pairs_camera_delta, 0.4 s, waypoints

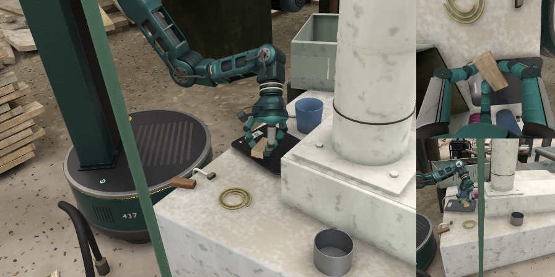R 160 24 1110, -2 86 52, -3 -52 85, 38, tips 0 -24 150, 31 18 152, -20 12 149. Camera 1033, -12 -83 -55

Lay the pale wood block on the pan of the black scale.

position x=+75 y=-21 z=+48 rotation rx=+0.9 ry=-10.4 rz=-14.3 grip=-15 thumb thumb_x=+0 thumb_y=+7 thumb_z=-3 index index_x=-21 index_y=-12 index_z=-8 middle middle_x=+10 middle_y=-6 middle_z=-5
